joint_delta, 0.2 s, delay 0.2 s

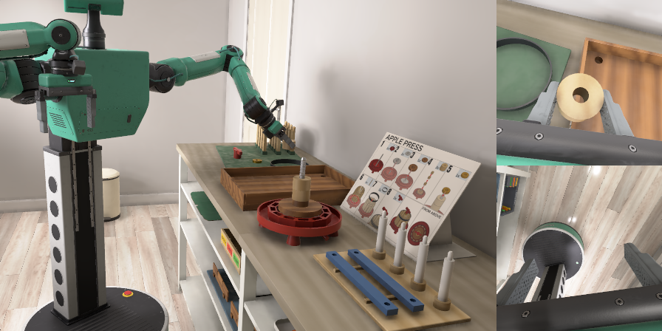R joints 119 67 -100 120 -72 98 -127, 463 -327 322, 0 0 -100, 0 -100 0, 110. L joints 0 102 -24 125 -144 72 112, 460 608 152, 39 61 -69, 85 -52 2, 50. Torso joints 690. Base. Camera 1496 -883 530, -62 74 -26, 76 65 5

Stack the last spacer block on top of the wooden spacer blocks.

R500501500500500500499500 L597266593505450629221490 B500500500
